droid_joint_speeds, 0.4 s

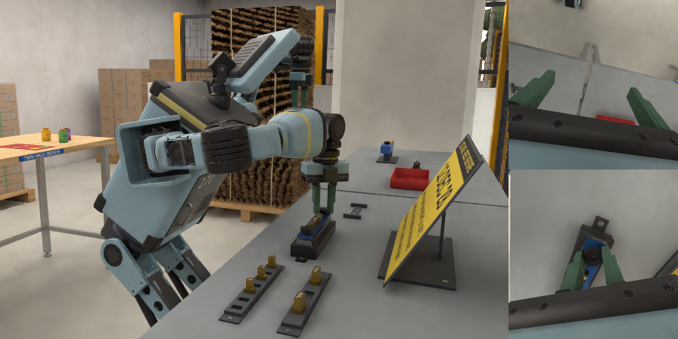R joints 132 38 -90 104 -81 94 -58, 500 -168 65, 0 -1 -100, 83 56 0, 26. L joints 41 132 29 118 -34 97 -140, 303 308 289, 0 0 -100, 0 100 0, 110. Torso joints 346. Base. Camera 728 -1295 393, -34 92 -20, 94 35 1

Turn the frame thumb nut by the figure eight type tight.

[0.03, 0.00, -0.08, 0.00, 0.02, -0.06, 2.09, 0.86, -0.02, -0.01, -0.01, 0.03, -0.01, -0.03, 0.01, 0.00, 0.012, 0.000, 0.000, 0.000]
